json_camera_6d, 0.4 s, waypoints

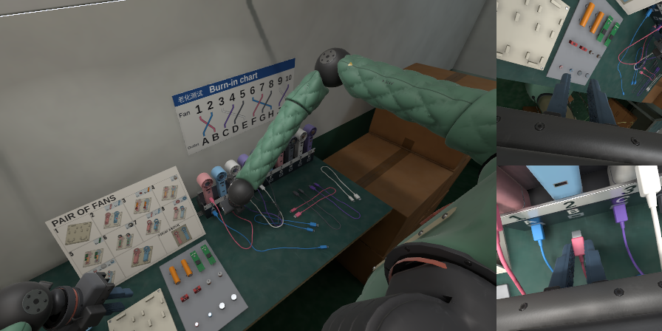R -69 178 1000, -21 42 88, 82 -41 39, 15. L -292 312 562, 36 38 85, 51 -84 16, 24. Base. Camera 842, -5 -75 -66
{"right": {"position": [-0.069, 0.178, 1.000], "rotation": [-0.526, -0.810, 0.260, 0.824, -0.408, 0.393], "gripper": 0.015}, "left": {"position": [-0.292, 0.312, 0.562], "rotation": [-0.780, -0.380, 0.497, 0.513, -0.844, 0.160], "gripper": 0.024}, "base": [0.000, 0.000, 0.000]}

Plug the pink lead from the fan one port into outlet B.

{"right": {"position": [-0.075, 0.185, 1.019], "rotation": [-0.522, -0.811, 0.263, 0.826, -0.404, 0.394], "gripper": 0.000}, "left": {"position": [-0.292, 0.311, 0.562], "rotation": [-0.780, -0.380, 0.497, 0.513, -0.844, 0.159], "gripper": 0.024}, "base": [0.000, 0.000, 0.000]}
